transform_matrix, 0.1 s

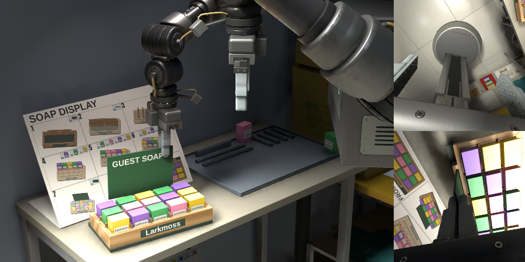R 528 -270 167, 3 2 -100, -58 82 0, 2. L 314 52 427, 0 0 -100, 0 -100 0, 110. Base. Camera 259 1253 821, 11 -92 -36, -99 -11 -2
right matrix: -0.815 -0.579 0.030 0.528 -0.578 0.815 0.024 -0.270 -0.039 0.002 -0.999 0.167; gripper: 0.002
left matrix: 1.000 0.001 -0.001 0.314 0.001 -1.000 0.000 0.052 -0.001 0.000 -1.000 0.427; gripper: 0.110
base: 0.000 0.000 0.000

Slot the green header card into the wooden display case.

right matrix: -0.814 -0.579 0.037 0.533 -0.579 0.815 0.026 -0.267 -0.045 0.000 -0.999 0.157; gripper: 0.000
left matrix: 1.000 0.001 -0.001 0.313 0.001 -1.000 0.000 0.051 -0.001 0.000 -1.000 0.428
